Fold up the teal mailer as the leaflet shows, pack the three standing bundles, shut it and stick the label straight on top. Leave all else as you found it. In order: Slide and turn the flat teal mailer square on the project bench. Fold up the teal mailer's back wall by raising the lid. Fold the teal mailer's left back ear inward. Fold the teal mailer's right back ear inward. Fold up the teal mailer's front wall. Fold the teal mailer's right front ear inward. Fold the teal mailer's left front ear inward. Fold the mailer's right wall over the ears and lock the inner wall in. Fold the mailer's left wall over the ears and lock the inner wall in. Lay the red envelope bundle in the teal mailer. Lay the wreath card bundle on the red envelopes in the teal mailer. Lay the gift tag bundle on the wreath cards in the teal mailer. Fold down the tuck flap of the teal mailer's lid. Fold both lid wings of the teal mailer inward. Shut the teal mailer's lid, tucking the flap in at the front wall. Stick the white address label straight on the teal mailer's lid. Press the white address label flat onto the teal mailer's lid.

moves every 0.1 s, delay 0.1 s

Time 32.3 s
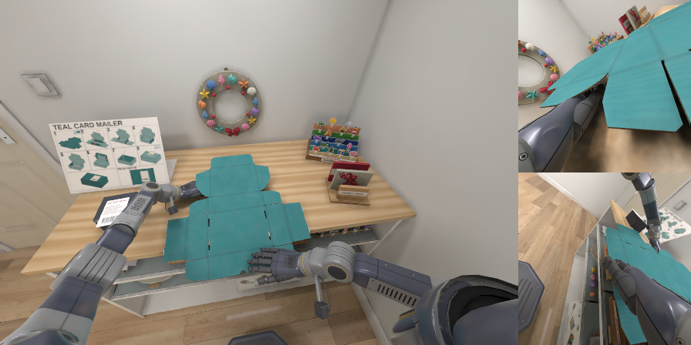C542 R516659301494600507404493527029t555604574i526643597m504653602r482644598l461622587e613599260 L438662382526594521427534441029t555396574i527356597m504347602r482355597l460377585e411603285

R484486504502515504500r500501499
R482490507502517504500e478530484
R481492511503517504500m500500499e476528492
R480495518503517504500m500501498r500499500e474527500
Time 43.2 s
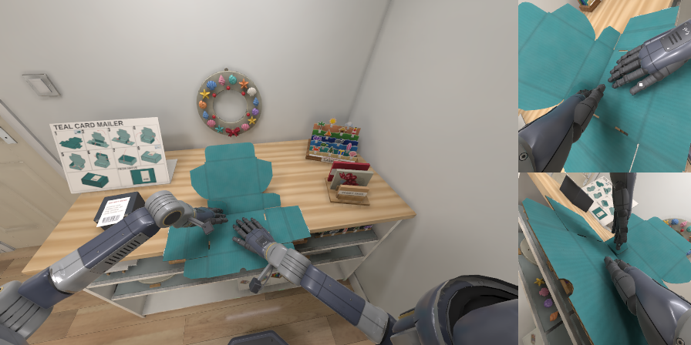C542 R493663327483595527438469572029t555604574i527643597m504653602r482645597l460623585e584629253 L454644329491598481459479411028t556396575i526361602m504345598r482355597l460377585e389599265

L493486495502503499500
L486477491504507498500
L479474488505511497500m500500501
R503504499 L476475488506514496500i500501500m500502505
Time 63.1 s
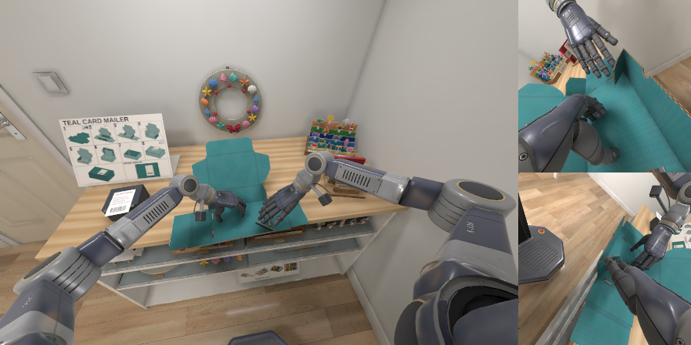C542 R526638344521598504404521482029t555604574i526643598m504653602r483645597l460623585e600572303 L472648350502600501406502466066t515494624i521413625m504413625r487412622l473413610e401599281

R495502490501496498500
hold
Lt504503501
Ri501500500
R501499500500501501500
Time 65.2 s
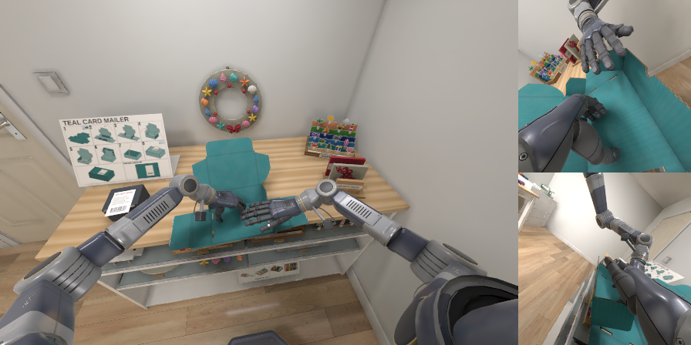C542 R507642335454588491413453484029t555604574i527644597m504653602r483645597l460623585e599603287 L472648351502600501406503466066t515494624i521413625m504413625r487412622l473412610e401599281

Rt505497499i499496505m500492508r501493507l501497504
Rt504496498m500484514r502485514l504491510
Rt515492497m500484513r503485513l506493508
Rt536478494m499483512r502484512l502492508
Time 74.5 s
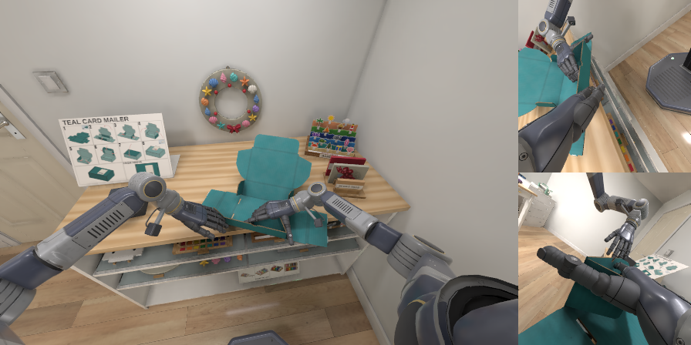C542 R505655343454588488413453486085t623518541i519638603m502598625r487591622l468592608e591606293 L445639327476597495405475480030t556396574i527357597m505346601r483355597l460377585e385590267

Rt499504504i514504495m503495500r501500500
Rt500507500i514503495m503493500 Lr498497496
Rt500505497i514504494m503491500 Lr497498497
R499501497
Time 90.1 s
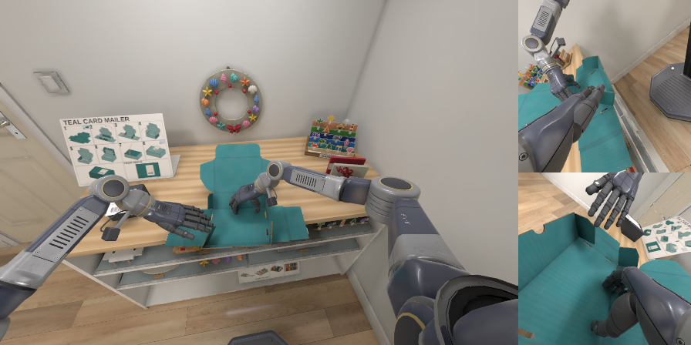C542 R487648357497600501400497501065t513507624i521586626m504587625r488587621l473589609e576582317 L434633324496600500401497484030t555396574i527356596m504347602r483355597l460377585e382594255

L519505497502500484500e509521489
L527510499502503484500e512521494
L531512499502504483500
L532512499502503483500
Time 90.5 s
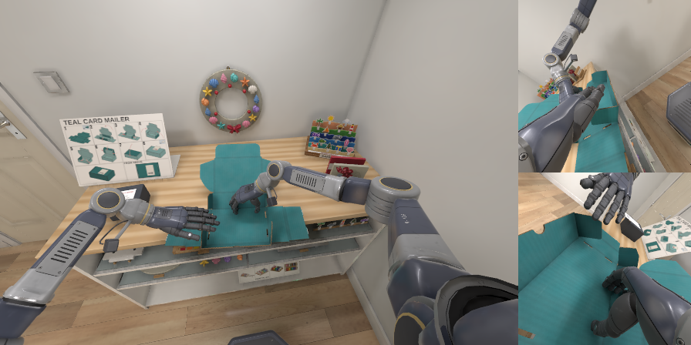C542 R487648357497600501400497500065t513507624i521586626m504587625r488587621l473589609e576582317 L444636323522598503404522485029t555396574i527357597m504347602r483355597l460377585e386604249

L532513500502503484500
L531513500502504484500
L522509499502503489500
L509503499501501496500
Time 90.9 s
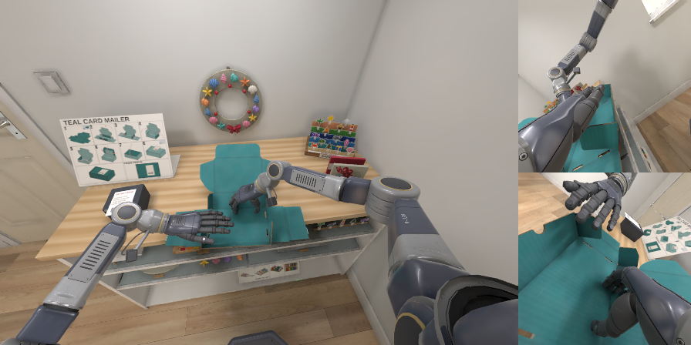C542 R487648357497600501400497501065t513507624i521586626m504587625r488587621l473589609e576582317 L458641323545589504411545491029t555396574i527357597m504347602r483355597l460377585e395615248

L502500500
hold
Lt503501500i499502503m500503503r500502502l500501501
Lt505505497i499504505m500514513r502515513l503505506
Lt511507497m499516514r503515513l504504505
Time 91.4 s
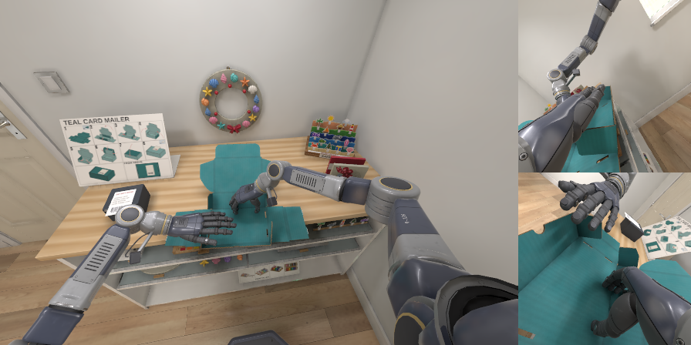C542 R487648357497600501400497501065t513507624i521586626m504587625r488587621l473589609e576582317 L459641323547588504412547492028t556397574i527357598m504348604r483357599l460378586e396617248

Lt533520495m499516513r503516512l503504505
Lt538525494m499518511r502517510l501505505
Lt535528492m500518510r501517509l500505505
Lt527529490m500519508r501518508l500505505
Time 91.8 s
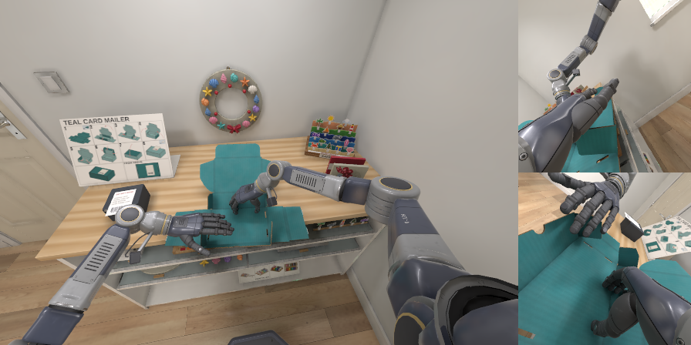C542 R487648357497600501400497501065t513507624i521586626m504587625r488587621l473589609e576582317 L459641323546588504412547492039t595421567i526360601m503374623r486382617l464385594e396617248

Lt520528489m500514505r501518506l500506505
Lt516527488m500510502r501514503l501508506
Lt512528487m500508501r500510501l502510507
Lt509527488m500507500r500507500l502510506
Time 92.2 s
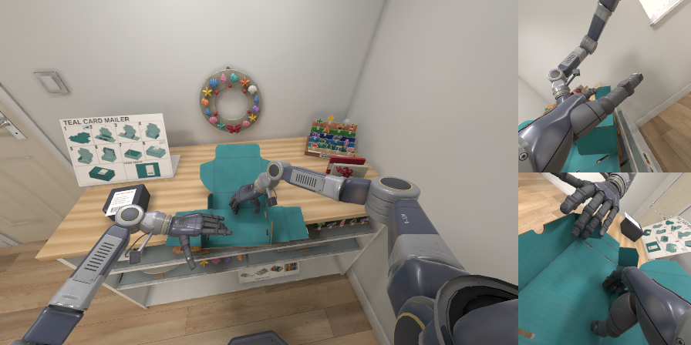C542 R487648357497600501400497501065t513507624i521586626m504587625r488587621l473589609e576582317 L459641323546588504412547492061t616451555i526361601m503389628r487400623l465393600e396617248

Lt506526488m500507500r500507499l502511506
Lm500506499r501506499l501510505
R503510499t502504500i500497500m500496500r499492500l500498500 L500500501m500506499l501508503
R503503497t503516499i500490499m500492499r499491500l500491500 L492497507m500506499r500501500e495493506
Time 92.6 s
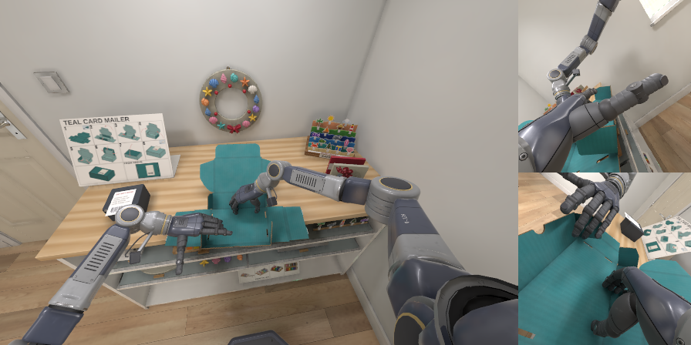C542 R487648357497600501400497501065t513507624i521586626m504587625r488587621l473589609e576582317 L459641323546588504412547492085t623479542i526361601m504398627r488408622l467406607e396617248

R504492495t504532495i500483498m500488498 L481492515m500506498e491487513
R503481491500504503500t506545488i499477496m500486498r500495500 L479490523500499500500l500501501e492485520
R504473487501510502500t504538486i499478495m500485497r500496500l500498499 L484490527l500502501e496485524
R505475483501514501500t499482505i500506502m500500502 L492493529501498500500l500501501e500486528
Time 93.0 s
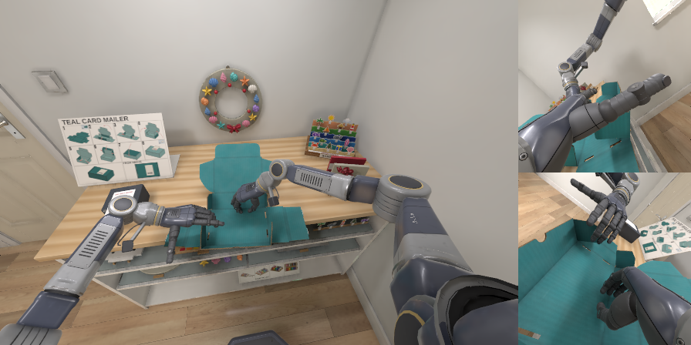C542 R488641353496600501400496507002t518549615i520561622m504570623r487578621l473579609e582577314 L451638331547588504412547491083t623481541i526361601m504405625r487409622l467409609e393610255

R506479483501517502500 L499496532501497500500l500499500e504488529
R506485486501516502500t498470509 L502499530500497500500e506490527
R504492492 L502500517
R501498497m500501500 L501500504
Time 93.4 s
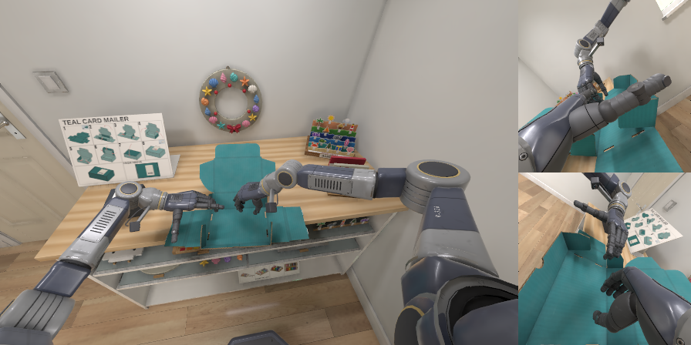C542 R490635348494600504404493527039t515520625i521574626m504575626r487576621l473578609e588567313 L450637343547588506413547488083t623481541i526361601m504405625r487409622l467409608e394607264

hold
hold
R502494493501507500500 L505500513500499500500
R504489487501514501500 L510500527500498500500
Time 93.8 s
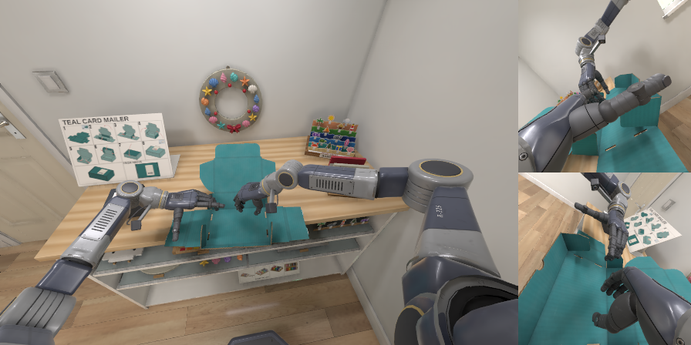C542 R490635348494600504404493528042t515519625i521575626m504575625r487576621l473578609e589566313 L451637344547588506413547488083t623481541i526361601m504405625r487409622l467409608e395606265

R505488484501516501500 L513501531
R505490484500516501500 L512501529501498501500
R503492483500517501500 L507500517
R501494482501518501500 L502500505
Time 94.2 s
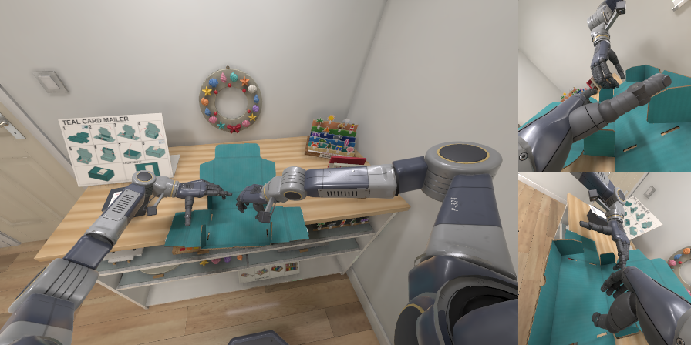C542 R492630341494600506414492550042t515519625i521575626m504575625r487576621l473578609e590556311 L455637357546588507413547485083t623481541i526361601m504405625r487409622l467409608e401602276

R500497482502519502500
R499498484502519502500e497524502
R499500484501519501500e490521506
R498502484501519501500e486522508
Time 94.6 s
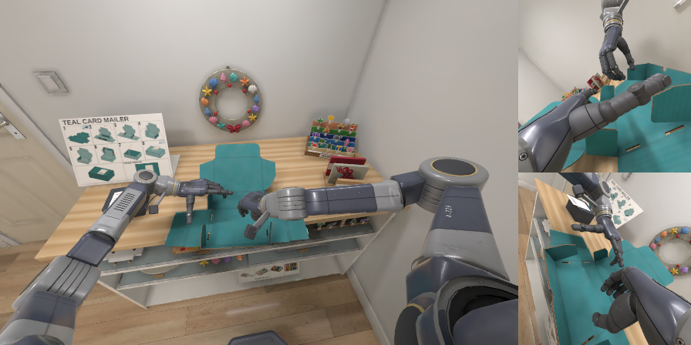C542 R492629334494599510432489572042t515519625i521575626m504575625r487576621l473578609e591564311 L455637358546589508413547485083t623481541i526361601m504405625r487409622l467409608e401602278

R498502483501518501500e482520509
R499501483501518501500
R499502483501518501500
R498502483501518501500
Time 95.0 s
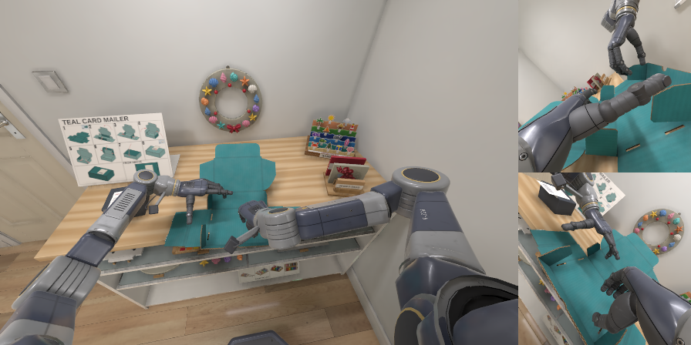C542 R491629327495599513455486588042t515519625i521575626m504575625r487576621l473578609e584573314 L456637358546589508413547485083t623481541i526361601m504405625r487409622l467409608e401602278

R498502483502519501500
R499502483502519501500e465517508
R499502483501518500500e465515506
R499502484501517500500e467516503
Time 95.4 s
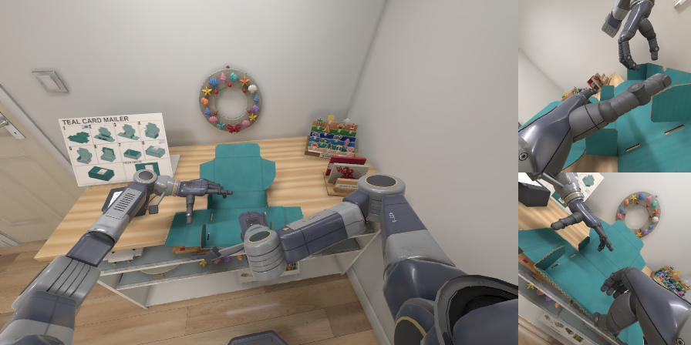C542 R491630319498599516485483597042t515519625i521575626m504575625r487576621l473578609e566583318 L456637358546589508413547485083t623481541i526361601m504405625r487409622l467409608e402602278

R500501490501511500500
hold
L501499499
hold
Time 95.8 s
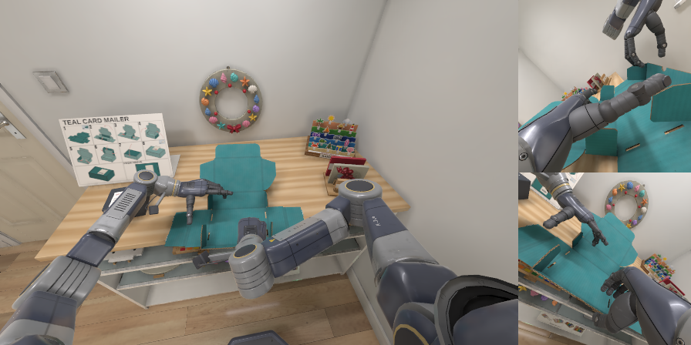C542 R490631317499598517494483598042t515519625i521575626m504575625r487576621l473578609e561586319 L456638358546588508413547485083t623481541i526361601m504405625r487409622l467409608e402602278

hold
hold
L500499498
L500498498
L500499498
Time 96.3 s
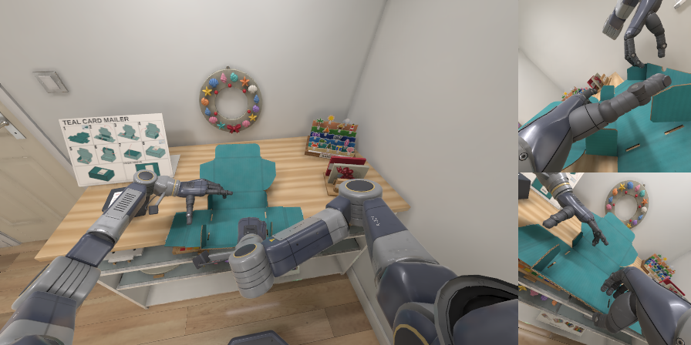C542 R490631317499598517494483598042t515519625i521575626m504575625r487576621l473578609e561586319 L455637358546588508413547485083t623481541i526361601m504405625r487409622l467409608e402602278

hold
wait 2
Li498507507
Li497506506
Li497515512
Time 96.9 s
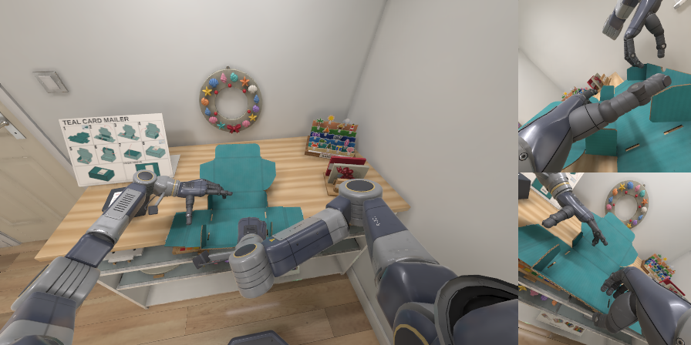C542 R490631317499598517494483598042t515519625i521575626m504575625r487576621l473578609e561586319 L455637357546588508413547485081t623481541i525364605m504405625r487409622l467409608e401602277

Li498516511
Li499516510
Li499517508
Li499518507
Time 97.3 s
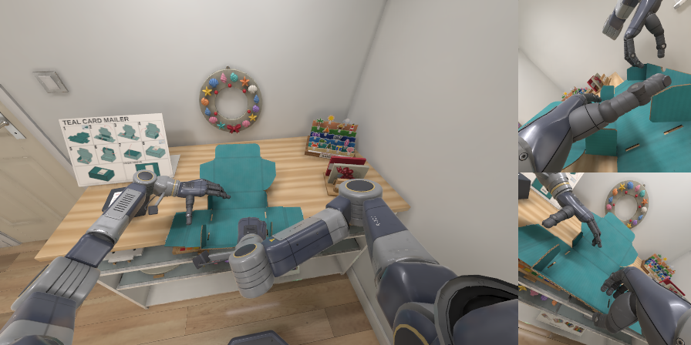C542 R490631317499598517494483598042t515519625i521575626m504575625r487576621l473578609e561586319 L455637357546588508413547485071t623481541i522385619m504405625r487409622l467409608e401602277

Li499518506
Li499514504
hold
hold
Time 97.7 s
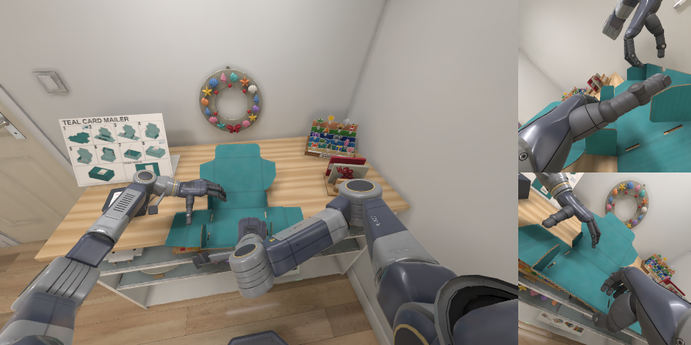C542 R490631317499598517494483598042t515519625i521575626m504575625r487576621l473578609e561586319 L455637358546588508413547485062t623481541i521403625m504405625r487409622l467409608e401602277

R500511499t500506500i500494500m500495500r500495500l500495500
R500521499
R500523500t500506500i500494500m500495500r500495500l500495500
R500519501t500505500i500494500m500495500r500495500l500495500e503504499
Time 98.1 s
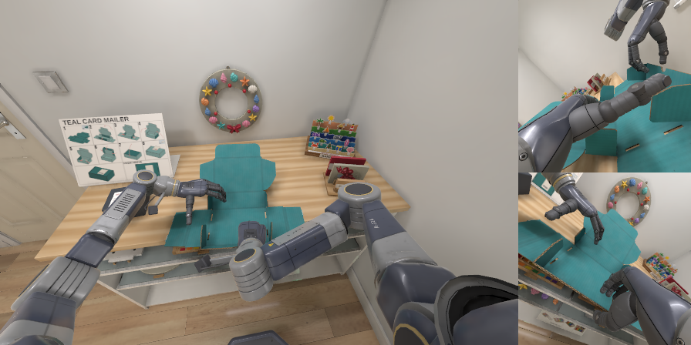C542 R490637317500598517494483598032t515524625i521570626m504571625r487571621l473574609e561588318 L455637358546588508413547485061t623481541i521405625m504405625r487409622l467409608e401602277

R500512502t500505500i500494500m500495500r500495500l500495500
R500505503t500505500i500494500m500495500r500495500l500495500
R500501503t500505500i500494500m500495500r500495500l500495500
R501499503t500505500i500494500m500495500r500495500l500495500
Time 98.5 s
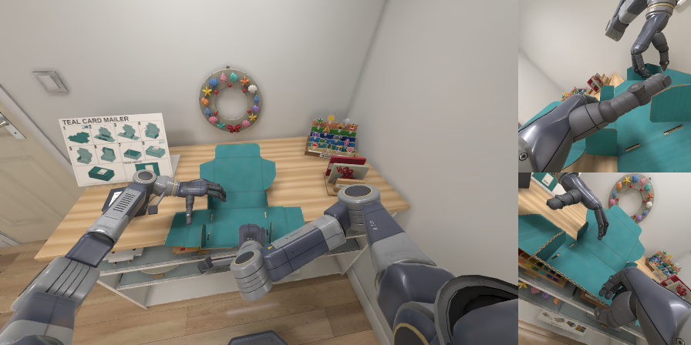C542 R490641319500598517494483598020t515529625i521563626m504565626r487566621l473568609e562589317 L455637357546588508413547485061t623481541i521405625m504405625r487409622l467409608e401602277

R501499504t500505500i500494500m500494500r500495500l500495500
R500499504t500506500i500494500m500494500r500495500l500495500
R500499504t500506500i500494500m500494500r500495500l500495500
R500500504t500506500i500494500m500494500r500495500l500495500
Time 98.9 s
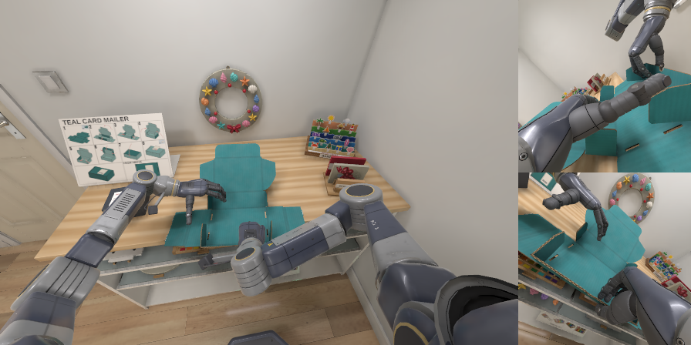C542 R490641320499598517494483598007t516535625i521556626m504558626r487559622l472562609e563589317 L455637358546588508413547485061t623481541i521405625m504405625r487409622l467409608e401602277

R501500503m500494499r500495500l500495500
R501499502t500503499m500499500r500493500l500493500
R500499502t501513495i499492497m500498499r500492500l500492500
R500500503t502524490i499487494m500496497
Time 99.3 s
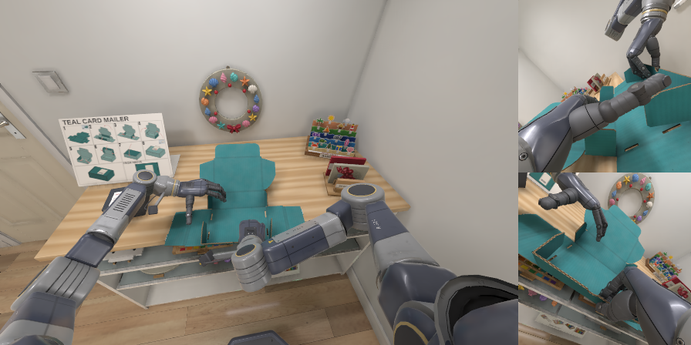C542 R490641322499598517494483598001t515537625i521553626m504554626r487552622l472554609e563589317 L455637358546588508413547485061t623481541i521405625m504405625r487409622l467409608e401602277

R501500504498499500500t503530486i499484492m500494496r501495498
R501500506497498500500r502494497
R501499508496498500500i498483493l500499500
R501499509495498500500m501496499r501496498
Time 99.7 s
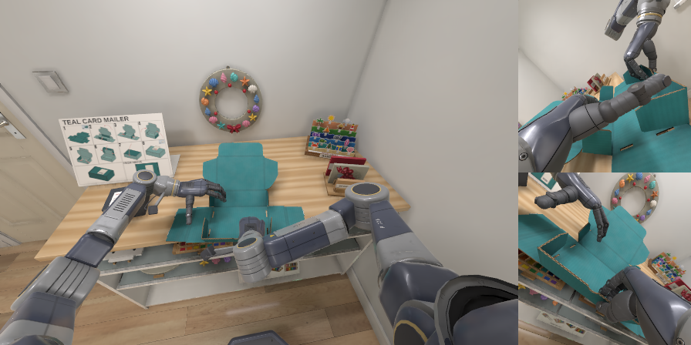C542 R490641325500599514492486599000t517539624i524552626m504552624r488550622l472550609e565588317 L455637358546588508413547485061t623481541i521405625m504405625r487409622l467409608e401602277

R501499510494497500500e511491500
R502499510495497500500i502481492
R502499508496498500500
R501499507496498500500m500496498r500499499
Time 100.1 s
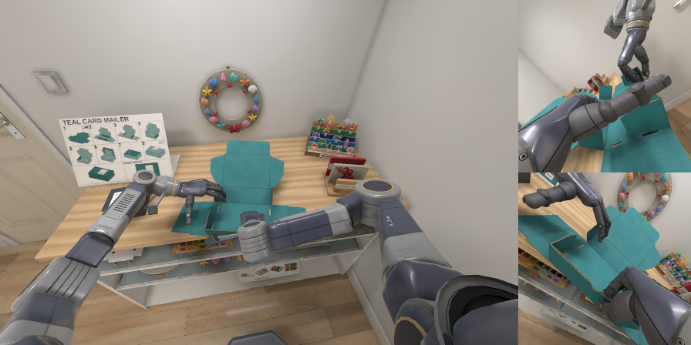C542 R490641329500600506488494599000t516540624i519553626m505551624r488548621l472549609e570585317 L455637357546588508413547485061t623481541i521405625m504405625r487409622l467409608e401602277

hold
hold
hold
hold
hold
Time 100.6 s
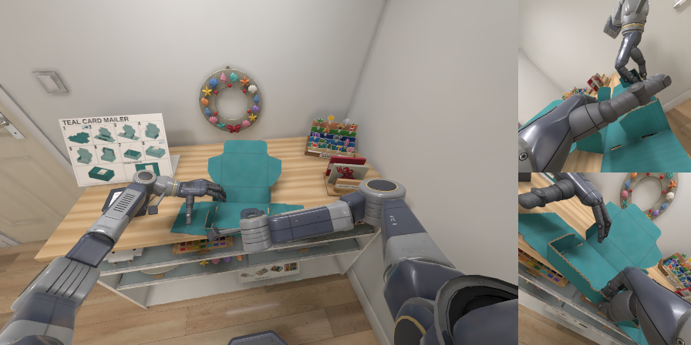C542 R490641330500600504487496599000t517540624i522553626m504551624r488548621l472549609e571584317 L455637357546588508413547485061t623481541i521405625m504405625r487409622l467409608e401602277

R501500498
hold
hold
hold
R501500499498497500500 L501502501
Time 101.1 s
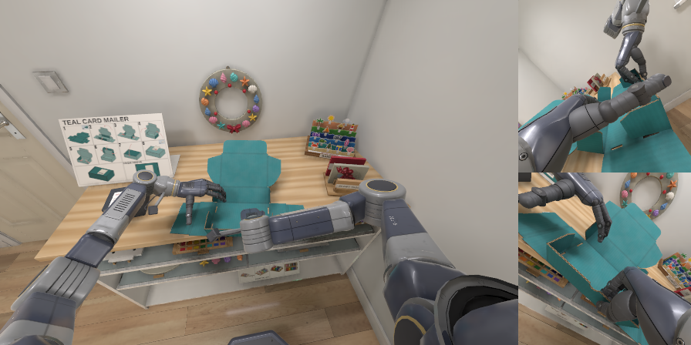C542 R490641330500600504487496599000t517540624i522553626m504551624r488548621l472549609e571584317 L455637357546588508413547485061t623481541i521405625m504405625r487409622l467409608e401602277

R502500500496493500500t500528487m500497499 L501506503
R503499501495492500500 L502507503
R503499500495492500500 L502507503500499500500
R503499500496492500500 L501508504
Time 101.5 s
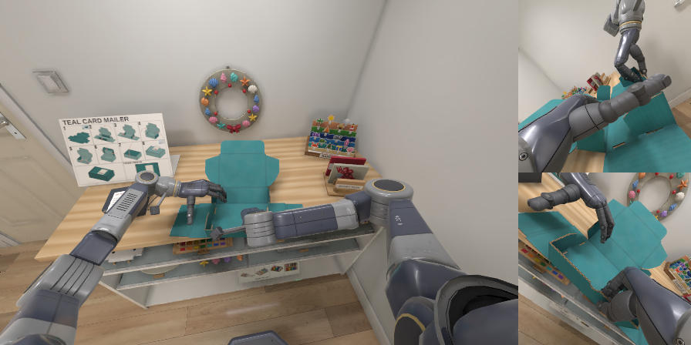C542 R491641330500600499479501598000t517540624i522553626m504551624r488548620l472549609e575583316 L456640359546588508413547485061t623481541i521405625m504405625r487409622l467409608e403602279

R502499500497494500500 L501507503
R501500499498497500500i497480490r500500501 L501503501
R501500499
hold
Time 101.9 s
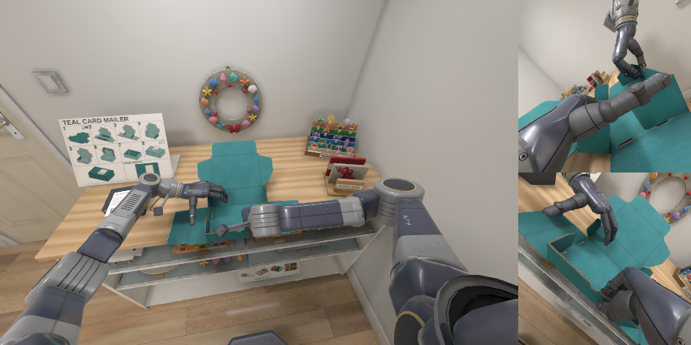C542 R492641330500600494471506595000t517540624i522553626m504551624r488549621l472549609e578582315 L456643360546588508413547485061t623481541i521405625m504405625r487409622l467409608e404603280

Rt499528487i497480491r500498499
L500501499
R500500501497500499500e499496502 L501508500
R500500502495500499500e498493503 L501514501
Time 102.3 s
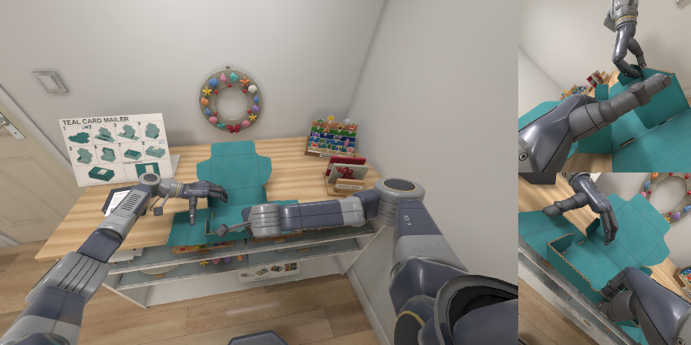C542 R492641330500600494471506595000t516540624i521553626m504551625r487549621l472549609e578582315 L456643361546588508413547484061t623481541i521405625m504405625r487409622l467409608e405603280

R500499501496500500500 L501514500
R500499500 L501510498e502499503
L501505494
L501504490500500500500
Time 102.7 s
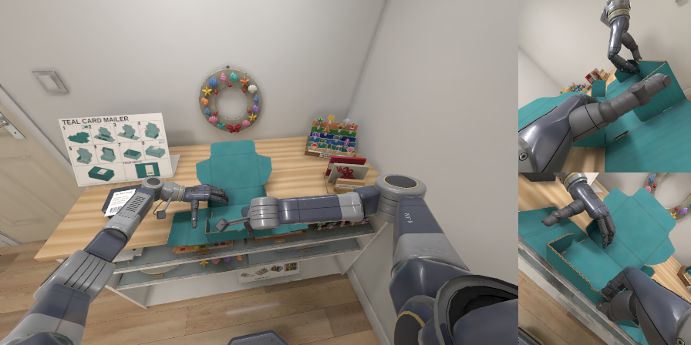C542 R492641331501599489471511595000t516540624i521553626m504551625r487549621l472549609e578580315 L456648361546588508413547485061t623481541i521405625m504405625r487409622l467409608e406603281

L502505488
L502505487
L502506486
L502506486
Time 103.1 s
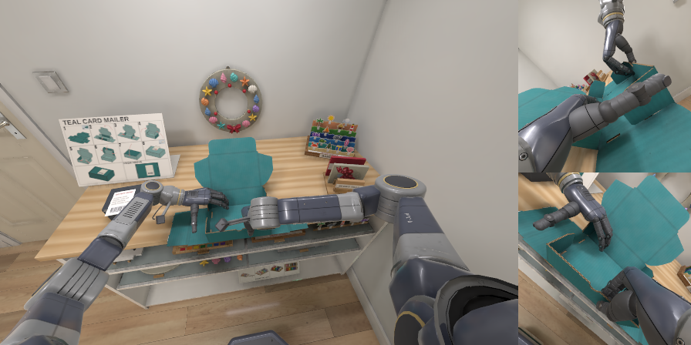C542 R492641331501599489471511595000t516540624i521553626m504552625r487549621l472549609e578580316 L457649357546588509413547485061t623481541i521405625m504405625r487409622l467409608e404606277

L502504490
hold
hold
L500500499
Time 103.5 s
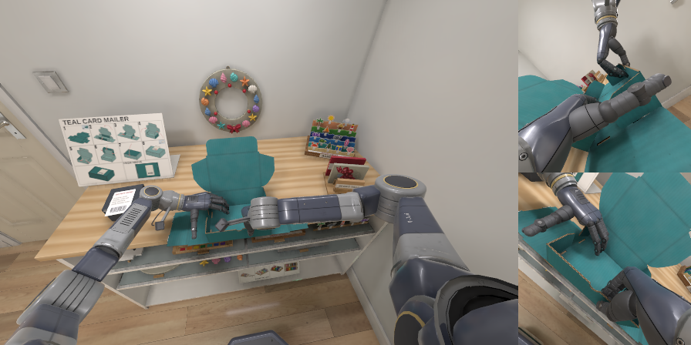C542 R492641331501599489471511595000t516540624i521553626m504552625r487549621l472549609e578580316 L457650353546588509413547485061t623481541i521405625m504405625r487409622l467409608e403608273

Rt499527487i498479490r501497499
hold
hold
R500499500
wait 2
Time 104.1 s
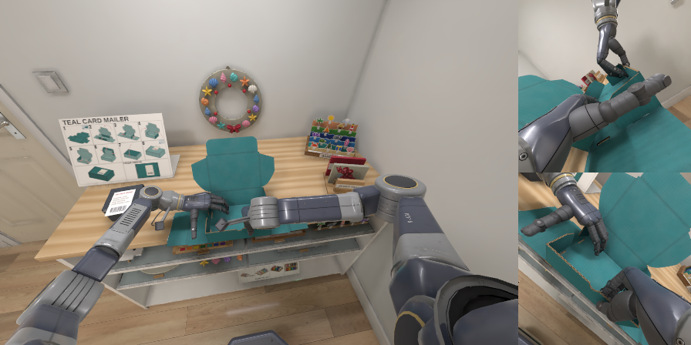C542 R492641331501599489471511595000t517540624i522553626m504551625r487548621l472549609e578580316 L457650353546588508413547485061t623481541i521405625m504405625r487409622l467409608e403608273

hold
L501502493
L501503486
L502504483
L503504483
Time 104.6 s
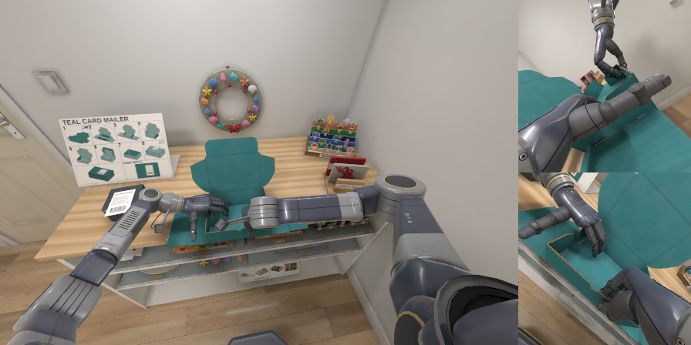C542 R492641331501599489471511595000t516540624i522553626m504551625r487548622l472549609e578580316 L457651349546588508413547485061t623481541i521405625m504405625r487409622l467409608e402611268

L503504483500500500500e496506486
L503504484
L502505487
L502505490501500500500
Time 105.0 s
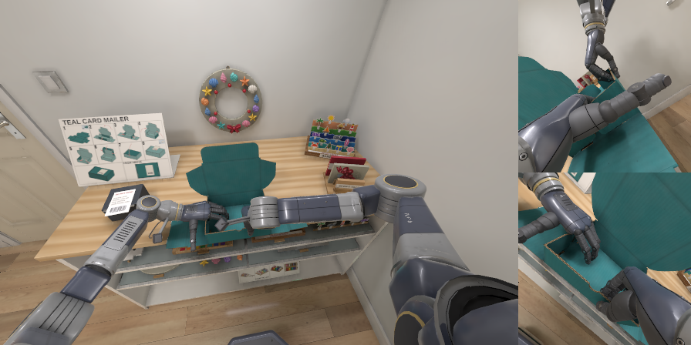C542 R492641331501599489471511595000t516540624i523552626m504551625r487548622l472549609e578579316 L458653343546588509413547484061t623481541i521405625m504405625r487409622l467409608e401614262

L501505493
L501506495i500501500m501501500l500501500
Li501502500m502503501
L501505497i501504500m502504501l500502501
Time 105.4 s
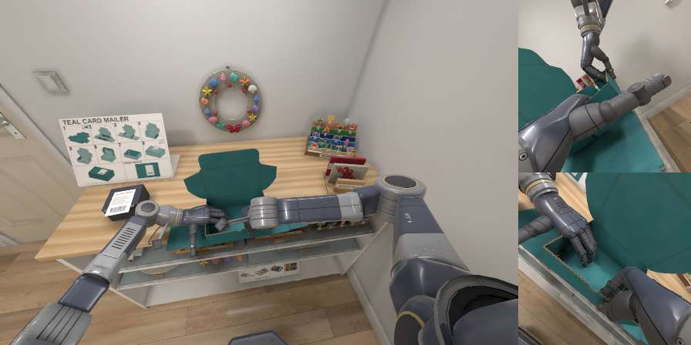C542 R492641331501599489471511595000t516539624i523552626m504551625r487549622l472549609e578580316 L458654341546588510413547485062t623481541i521404625m503404625r487409622l467409608e401615260

Lm502506501l501506502
Li501505501m502508501
Lm502509501l501505501
R499498499500501500500 L501505499500502501500
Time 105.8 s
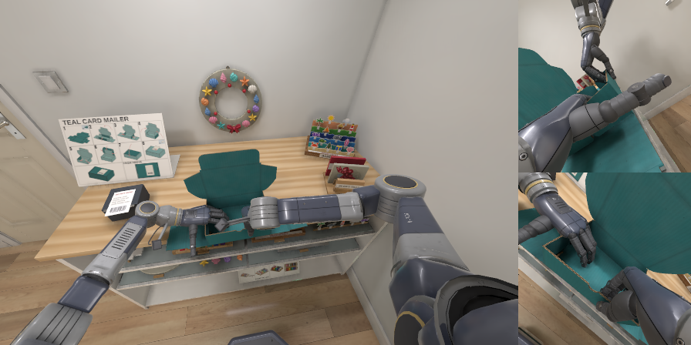C542 R492641331501599489471511595000t516539624i523552626m504551625r487549622l472549609e578580316 L458654341547588510414548484061t623481541i521406625m504404625r487409622l468414610e401615260

R498498499500503500500 L500506502500504502500
R497498499500504500500t498527487m500498499r501496498 L499506504501505502500
R496498500500505500500 L498507506501505502500i498497499m498500499l499493498
R497498500500504500500 L499507505500504502500i496495499m496499499
